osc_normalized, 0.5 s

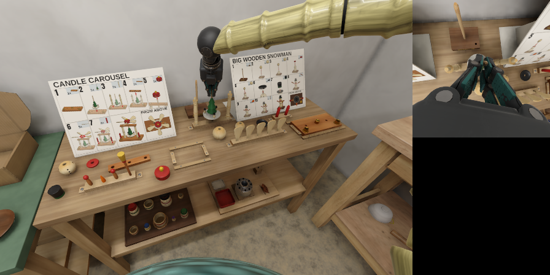R 836 12 1016, 43 -1 -90, -3 -100 0, 6. Base. Head 3 43. Camera 133 3 1391, 73 3 -68, 5 -100 0

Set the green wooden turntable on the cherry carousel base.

[0.001, -0.001, 0.086, 0.000, 0.000, 0.000, 0.99, 0.000, 0.000, 0.000, 0.000, 0.000]
